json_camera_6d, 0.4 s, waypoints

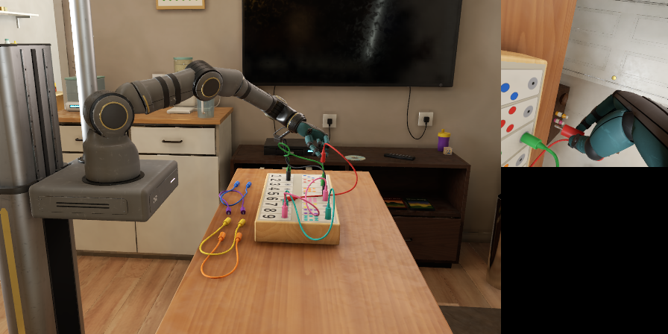R 215 -38 1386, 19 77 -60, 97 -6 23, 1, tips 14 30 104, 13 48 106, 5 38 52. Base. Camera 465, 0 -97 -26
{"arm": {"position": [0.215, -0.038, 1.386], "rotation": [-0.142, 0.630, 0.763, 0.972, -0.059, 0.229], "gripper": 0.001, "thumb": [0.014, 0.030, 0.104], "index": [0.013, 0.048, 0.106], "middle": [0.005, 0.038, 0.052]}, "base": [0.000, 0.000, 0.000]}

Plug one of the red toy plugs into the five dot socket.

{"arm": {"position": [0.216, -0.003, 1.397], "rotation": [-0.141, 0.633, 0.762, 0.971, -0.061, 0.231], "gripper": 0.001, "thumb": [0.015, 0.044, 0.099], "index": [0.016, 0.032, 0.099], "middle": [0.005, 0.038, 0.052]}, "base": [0.000, 0.000, 0.000]}
